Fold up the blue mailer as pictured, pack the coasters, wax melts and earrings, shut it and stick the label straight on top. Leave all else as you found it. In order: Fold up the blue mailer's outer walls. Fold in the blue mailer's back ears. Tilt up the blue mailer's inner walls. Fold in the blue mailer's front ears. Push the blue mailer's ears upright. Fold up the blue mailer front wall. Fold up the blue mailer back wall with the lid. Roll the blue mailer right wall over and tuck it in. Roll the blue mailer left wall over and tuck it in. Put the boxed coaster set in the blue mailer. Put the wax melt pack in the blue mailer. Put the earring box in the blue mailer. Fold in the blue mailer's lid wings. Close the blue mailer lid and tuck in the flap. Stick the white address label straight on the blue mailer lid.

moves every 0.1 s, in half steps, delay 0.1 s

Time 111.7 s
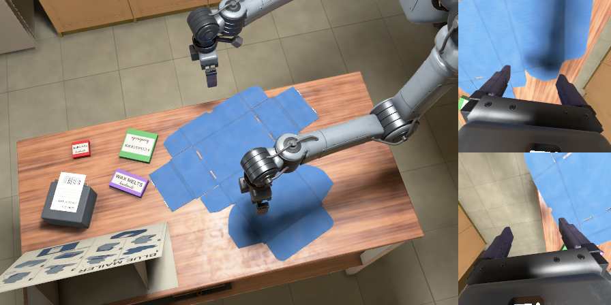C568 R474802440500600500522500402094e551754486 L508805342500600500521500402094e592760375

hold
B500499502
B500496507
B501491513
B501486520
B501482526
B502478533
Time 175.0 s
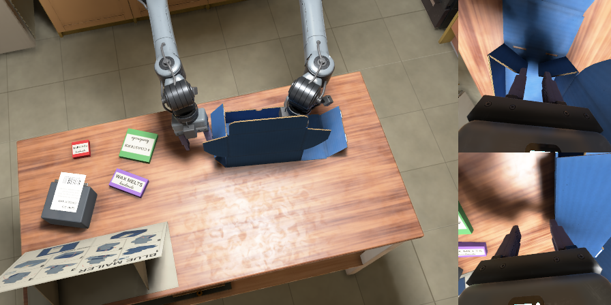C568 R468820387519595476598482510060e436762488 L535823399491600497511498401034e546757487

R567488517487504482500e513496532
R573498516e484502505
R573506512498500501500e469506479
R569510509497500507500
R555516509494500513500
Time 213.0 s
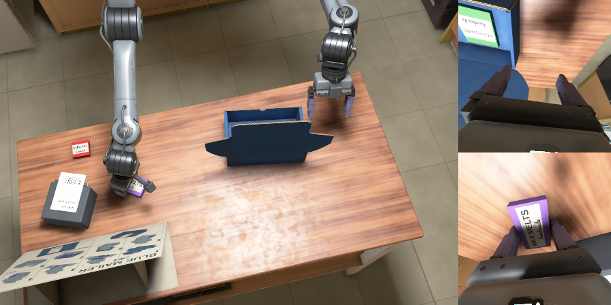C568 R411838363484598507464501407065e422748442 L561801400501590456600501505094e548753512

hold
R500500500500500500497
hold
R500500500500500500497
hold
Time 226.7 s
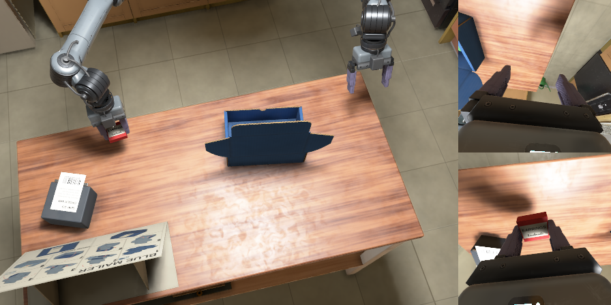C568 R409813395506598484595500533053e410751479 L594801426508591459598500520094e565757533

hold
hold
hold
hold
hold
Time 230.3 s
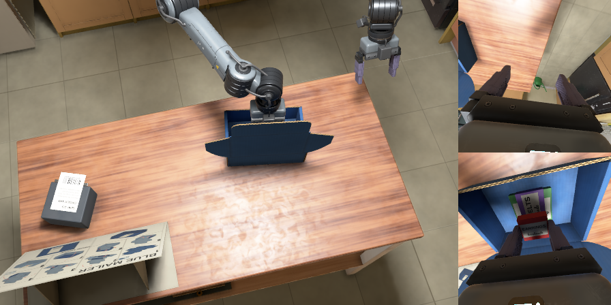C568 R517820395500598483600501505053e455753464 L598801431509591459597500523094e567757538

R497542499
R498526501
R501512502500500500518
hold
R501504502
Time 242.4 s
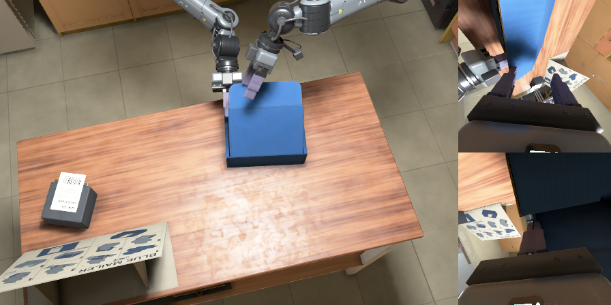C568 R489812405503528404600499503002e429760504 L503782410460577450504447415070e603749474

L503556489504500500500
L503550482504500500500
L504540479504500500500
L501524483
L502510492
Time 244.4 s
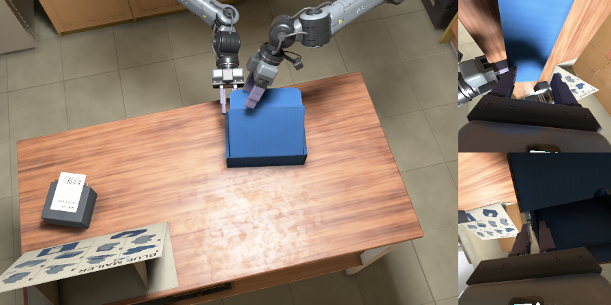C568 R490810409503528404600498503022e428760506 L503789408460581458505456410070e600750474

R464496510514498501500
R443500495526492500500 L499500498
R434502489536486497500e389454477
R453504473542480488500e386442453
R481504458543474483500e392430421
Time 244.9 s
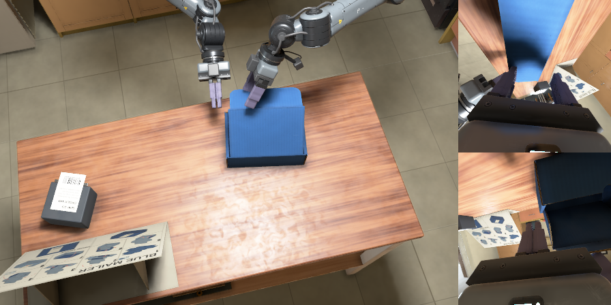C568 R478809412508545411600497508005e411753507 L503789408460581458504456410070e599751474

R497506450541470479500e409422398
R504508449540470478500e435426394
R510510447541470475500e463436394
R511510442546468472500e492452395
R511510437550464471500
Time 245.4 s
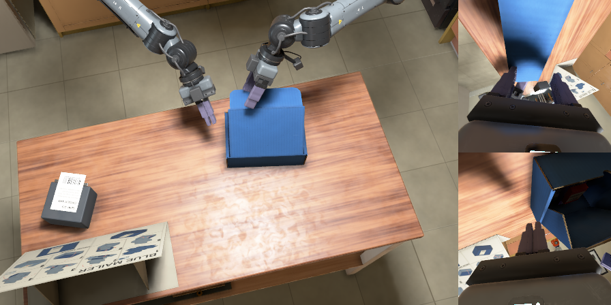C568 R477811399539569439592471527005e390735482 L503789408460581458505456410070e599750474

R515506437550466471500
R524504436544470473500
R541506430532478480500
R558512427520486487500
R577522434510492494500
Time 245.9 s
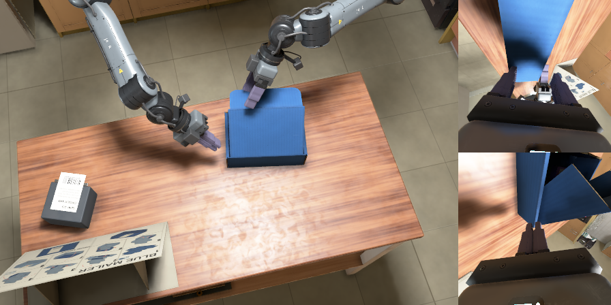C568 R482813380568572483572439532005e406731453 L503789408460581458504456410070e599750474

R587530447
R585534474 L500506500502500499500
R570532495 L500514500504500500500
R544524506 L500522500504500500500
R523512507 L500528500504500500500
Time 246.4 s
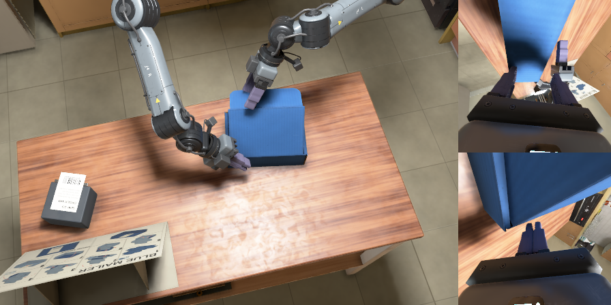C568 R504821370571570489569435532005e435731438 L503790408460582459504458410070e599751473

R507506507 L499532503504500500500
R502502508 L499534503504500500500
R499502506 L500536500503500501500
R499500503 L501536497503500501500
R499500503 L502532492504500500500
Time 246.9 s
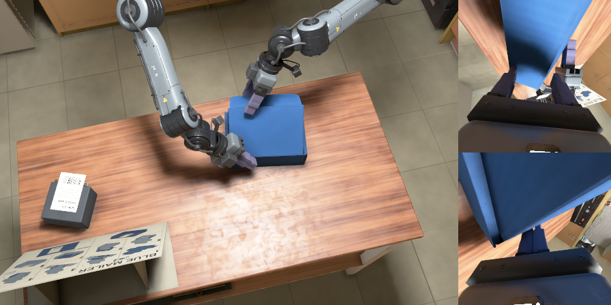C568 R507822371570570488570436532005e436733439 L503799409459584463504461408070e599751474

L502526485504500500500
L502522480504498500500
L502520480504498500500
L502518480503500501500
L501520483503500501500
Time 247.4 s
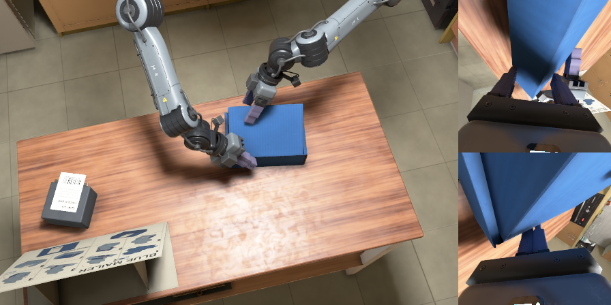C568 R507822372570570488570436532005e436733439 L503806405459585467505466406070e596751472

L501524490503500498500
L501524494504500500500
L501520497510500501500
L501518502516500499522
L501516513
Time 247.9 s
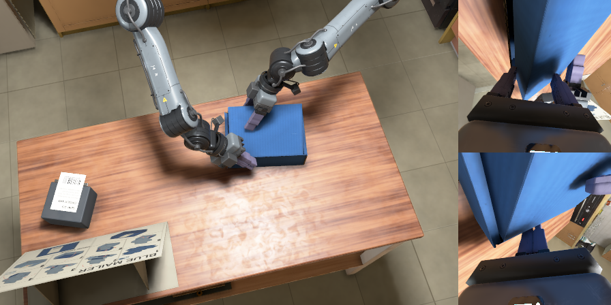C568 R507822371570570488570436532005e436733439 L503811403458586472505471404071e593751470

L500516523502500499500
L500514523
L498514513500500500500
L498518508
R497498499 L499524510
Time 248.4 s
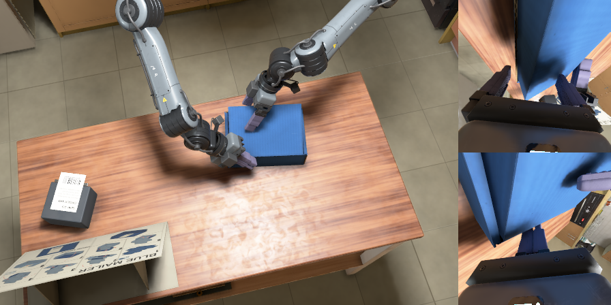C568 R507822372570570488570436532005e436733439 L503813406459587473505473404093e594752472

R482490494 L499524510
R460480489 L500524507
R434468492 L499524506
R417458499e419482513 L500520504
R408456507e409478521 L499516503
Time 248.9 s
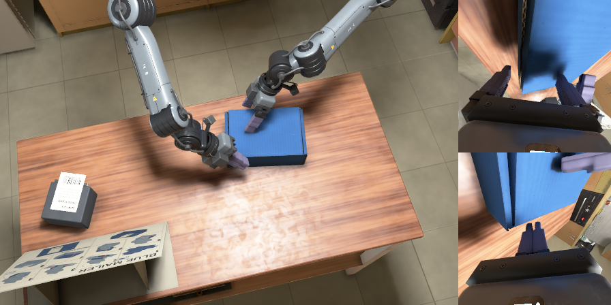C568 R499818370570570488570436532005e429731440 L503819408459587474505473404093e593752473

R411456512 L499516503
R428464514
R450474510 L499502503
R477486505 L499484503
R494496501 L499464503
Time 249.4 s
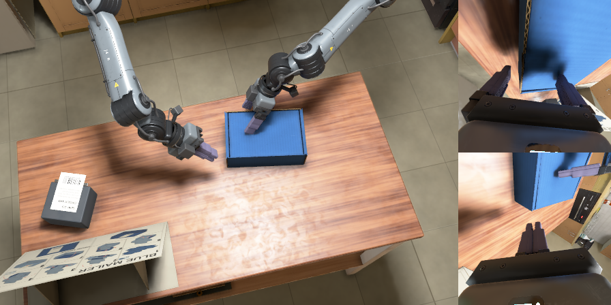C568 R478808373570570488570436532005e409726446 L503821408459587474505473404093e593753474

R502500499 L502444499
L499438498
L499460498
hold
hold
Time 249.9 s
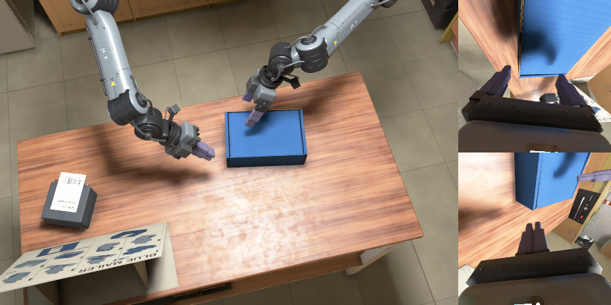C568 R477807373570570488570436532005e409726446 L503809408459587474505474404093e594752473

hold
hold
hold
L498500501
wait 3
R484500501501508497535 L524498501501486502500
R465500500499518494500 L553496502504472502500
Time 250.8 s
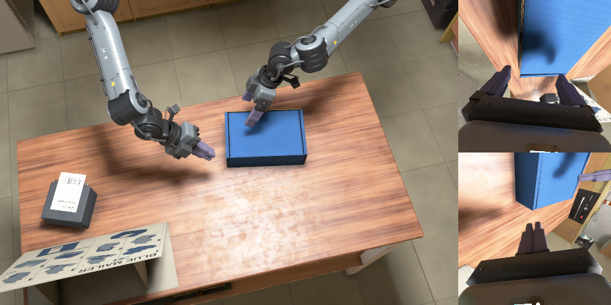C568 R477807373570570488570436532005e409726446 L503809408459587474506474404093e594752472

R440500502498532489500 L580496507506460506500
R419496498498544485500 L596492504505450509500
R403496499496550482500 L606492508505444509500
R398496499496552482500 L606492508506444506500
R394496500496554482500 L607492507506444506500
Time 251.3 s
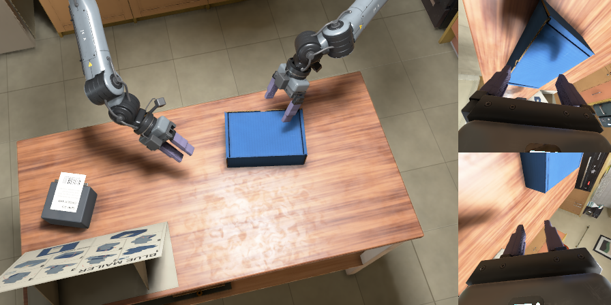C568 R457806373569561461568427507040e395730463 L528807410468587462549481415093e607752487

R394496500496554482500e464502586 L607492507505444509500
R395498501496554482500e473502578 L607494509505444509500
R394500500496554482500e483508572 L608492508506444506500
R392506501496554482500e495514564 L608492508506446506500e531484547
R393510502496554482500 L608492508504446507500e527482544
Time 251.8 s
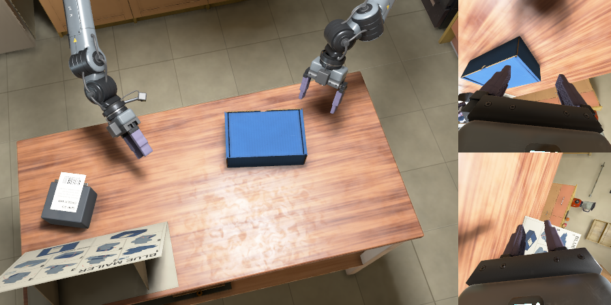C568 R427806373549548428551416479040e386731486 L557805412485588454587489451093e619749504

R394514504496554482500 L607492509504444507500e517486543
R390516504496554482500 L606492512507444507500e506492541
R390516504496554482500 L606492512507444507500e498498534
R391516506496554482500 L605494510506446506500
R395518508496552482500 L586496510505456504500
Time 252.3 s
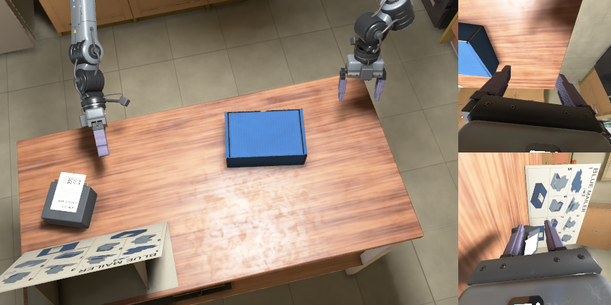C568 R394810374511539408516408463040e391739500 L590803415504590456600498506093e622746517

R401516507497548483500 L565496507503466505500
R428512505498536489500 L533498503502482503500
R453510503500524493500 L510498501
R477504500500512496500
hold
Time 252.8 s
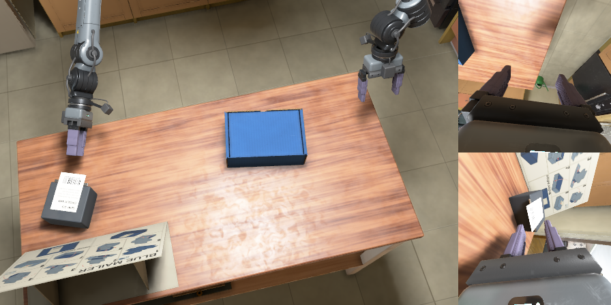C568 R376812376488537408496407463040e396743502 L599802416509591459598501522093e620747519

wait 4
R502500499
hold
R502500499
hold
hold
R495520477500502500496
R492538453
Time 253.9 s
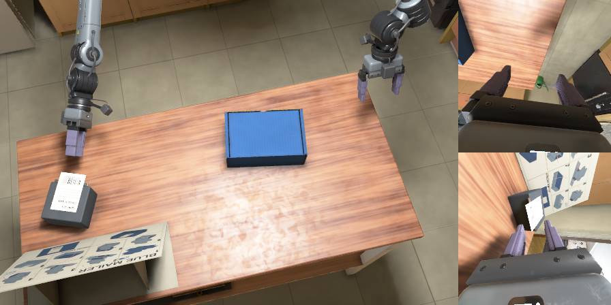C568 R376812375488537408496407463040e397744502 L599802416509591459598500522093e620747519

R494534445501502497500
R493522455
R493510466
R497500476500500500464
R497494488
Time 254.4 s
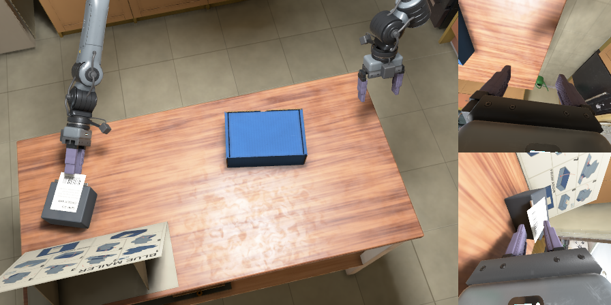C568 R375819363487537408494407463036e404747485 L599802416509591459598500522093e620747519

R500492496
hold
hold
hold
hold
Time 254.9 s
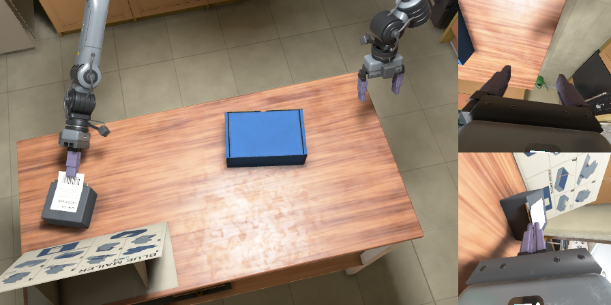C568 R374818361487537408494407463000e404746484 L599802416509591459598500522093e620747519

R498500501
R498500504
hold
hold
R498482504e481490514
R498456504e467484530
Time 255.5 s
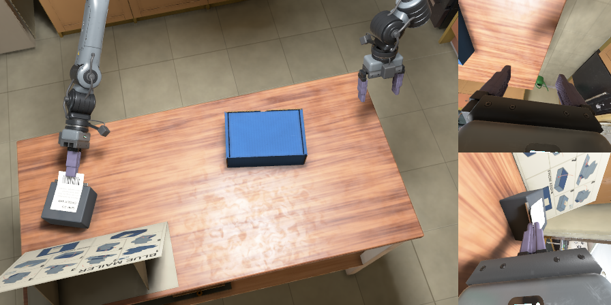C568 R374817361487537408494407463000e404746484 L599802416509591459598500522093e620747519

R498428504
R503406501
R513404502500498500500
R528418507
R558448514503498501500e482484535 L502500499
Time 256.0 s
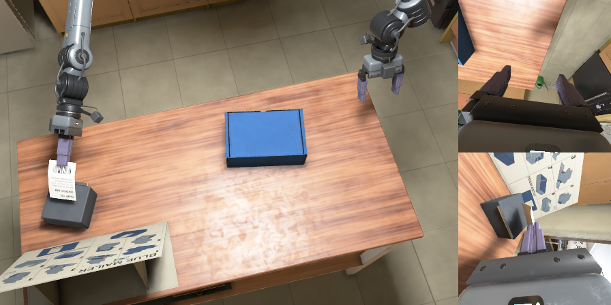C568 R376796363487538408495407463000e393740495 L599802416509591459598501522093e620747518

R586478522504496500500e496498531
R603496526504496500500e509510530
R607500528504496500500e516516526
R607500528504496500500e521518522
R608502530504496500500e525520518
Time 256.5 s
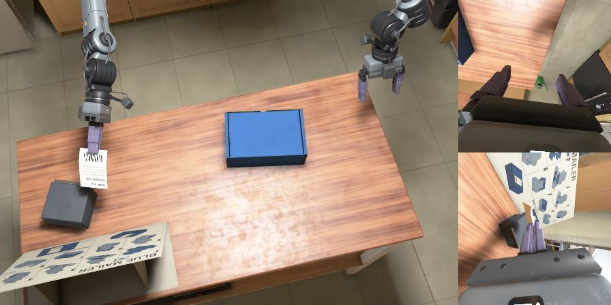C568 R404791370490542410496409458000e394741505 L599802416509591459598500522093e620747518

R609502529504496500500e528522515
R608502527504496500500e533526512
R607502528504496500500e537528510
R608502530504496500500e540528508
R607502528504496500500e545528505
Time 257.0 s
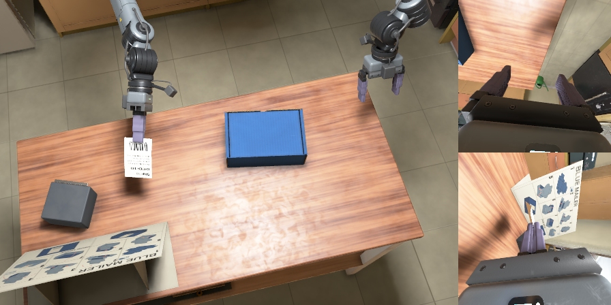C568 R431791377493546411497411454000e401747508 L599802416509591459598500522093e620747518

R608500527504496500500e550530502
R609500529506496499500e555530501
R609502529506496499500e560530498
R607502528504496500500e564530498
R608502527504496500500e569528497
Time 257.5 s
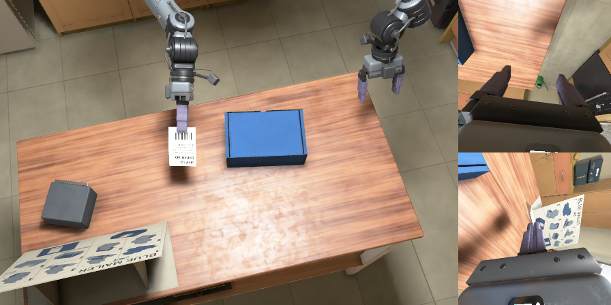C568 R461792385497550414498414450000e415755508 L599802416509591459598500522093e620747518

R607500528504496500500e572524495
R607500528506496501500e577520495
R608502530506496501500e580518496
R609502529504496500500e581514495
R607502528504496500500e581510495
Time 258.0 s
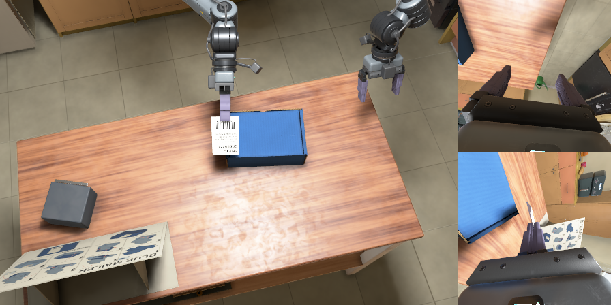C568 R490792393500554416500416446000e436761507 L599802416509591459598500522093e620747518

R601502527504496500500e577504495
R579500522504498500500e561502496
R552500515504498500500
R525500506
hold
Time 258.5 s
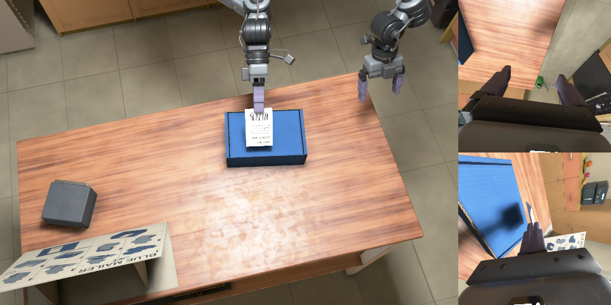C568 R512792399503558418502418442000e454762506 L599802416509591459598500522093e620747518

hold
hold
hold
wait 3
R500514500
R498526501
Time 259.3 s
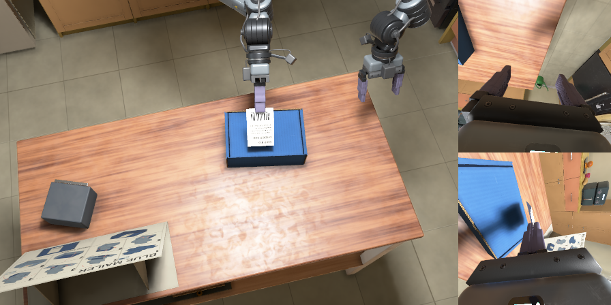C568 R512792399503558418502418442000e454762506 L599802416509591459598500522093e620747518

R499528503
R501528502
R499530503
R500534507498500501500
R499538514
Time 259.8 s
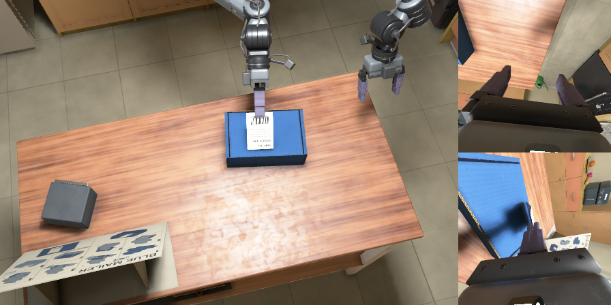C568 R512800400503558418502418442000e454762507 L599802416509591459598500522093e620747518

R501540521
R499542522e493500507
R498540520e493500504
R499532514e497500507
R501526513501500497516e499500506
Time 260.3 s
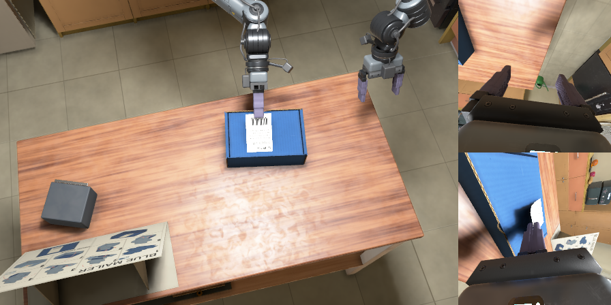C568 R511811404502557418502418443000e452762509 L599802416509591459598500522093e620747518

R501514506
R499506503500500500500
hold
R500500500
hold
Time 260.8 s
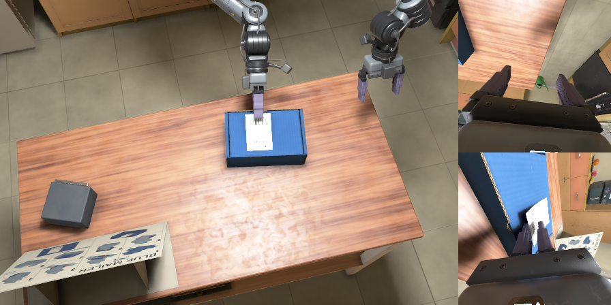C568 R511814406502557418502418443016e452762510 L599802416509591459598500522093e620747518

R501500502
R500494512
R499488522
R498486527
R499486524
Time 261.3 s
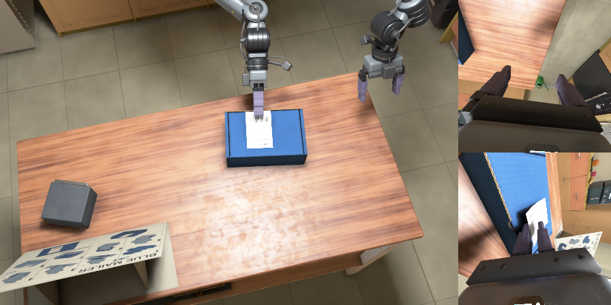C568 R512813409503557418502418443016e452762512 L599802416509591459598500522093e620747518

R499492514
hold
hold
hold
hold
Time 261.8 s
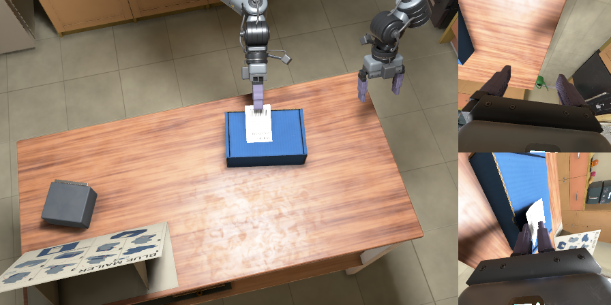C568 R511811412503557418502418443016e451762514 L599802416509591459598500522093e620747518

hold
R502498499
hold
hold
hold
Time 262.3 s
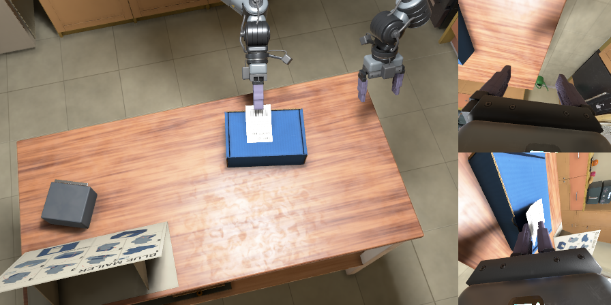C568 R512811412502557418502418443016e451762514 L599802416509591459598500522093e620747518

R499504503500500500484 L478500490500512500460
R499506503 L451500478498528501460
L427500465498542504460
R500498500 L414500459496552505500
R501480490 L406498457494556506460
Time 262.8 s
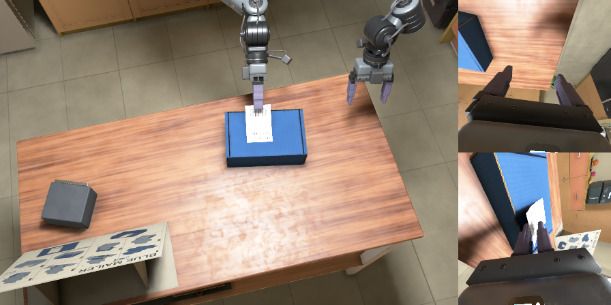C568 R511812412502557418502418443008e451762514 L587802411497590457600502498080e620748513

R500464481 L405500460496556505460
R501454467 L406500457496556505460
R501458460e507502470 L407498459496556505460
R503476458 L408498461496556505460
R501498464 L408500461497556507465
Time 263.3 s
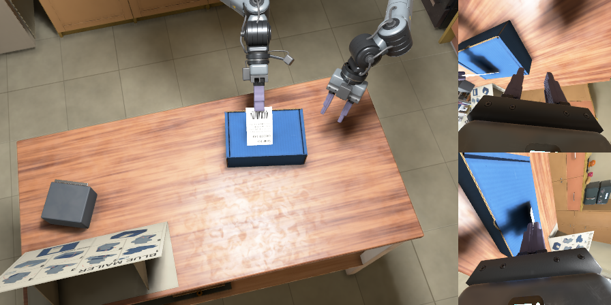C568 R512802405502557418502418443000e452762511 L561802399471588462584505447036e615750495

R499520487 L407500463497556507500
R499534510 L407498463496554505500
R499542522 L408500465496552505500
R501540521 L407504468496548505500
R501534516 L404514477498534504500
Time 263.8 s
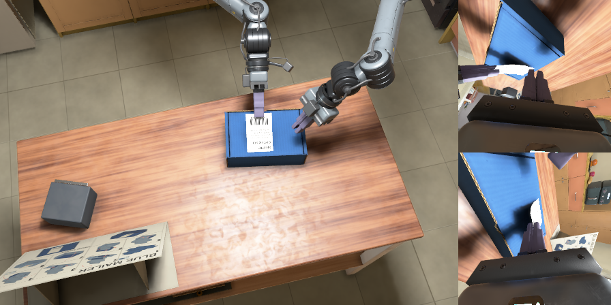C568 R512810404502557418502418443000e453762509 L535802389451585479547506412005e604748472

R501526513 L401526488498516501500
R498514508 L406536497
L420540500500500500500
L445536499
L470530497
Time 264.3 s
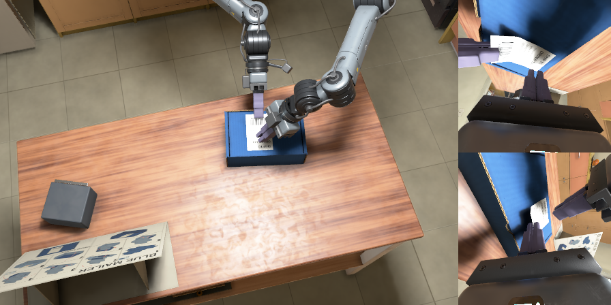C568 R512814406503557418502418443000e453762511 L511811387448584485535505407005e587747461

L488518500
hold
hold
hold
R500502500 L500510500
R500502500500500500516 L500520500
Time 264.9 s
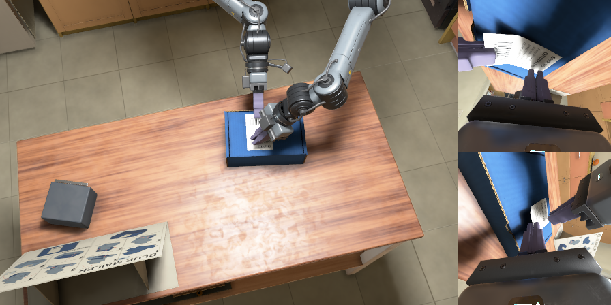C568 R512814406503557418502418443000e453762511 L508814386448584485536505407005e584747461

L500520500
L500514500
L500508500
hold
R500496512
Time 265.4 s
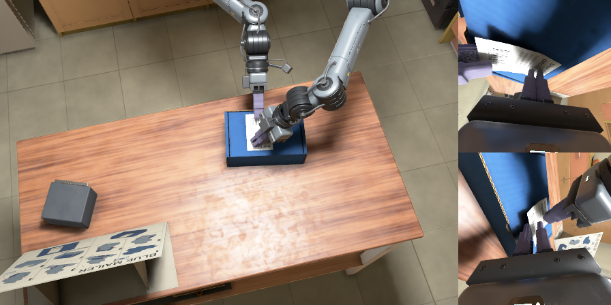C568 R512814406503557418502418443016e453762511 L508817386448584485536505407005e583747461

R500490523e492500510
R499488529
R497486525
R499492517
hold
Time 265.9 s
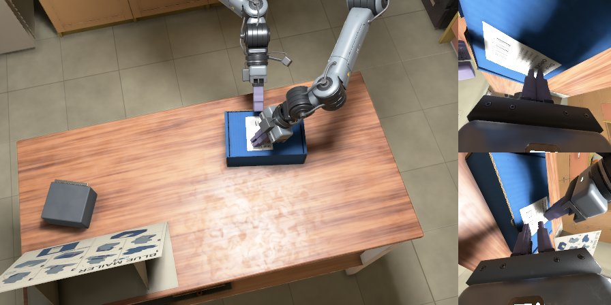C568 R511812412503557418501418443016e451762514 L508817386448584485536505407005e583747461

hold
hold
R500500488504500500492 L498490501
R499502472510500501500 L501476502
R502504450513500502500 L516464499
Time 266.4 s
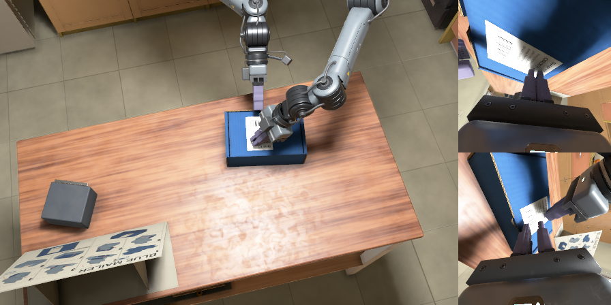C568 R511812411503559419501419441016e451762514 L508816387448584485536505407005e583747461

R502508435514500501500 L533460501500500500540
R504512427512500500500e521502442 L556452508500500500540
R501516429507500500500e518500442 L574448518500500500540
R502512447504500500500e514498458 L588456528500500500540
R501510467 L594466538500502500540
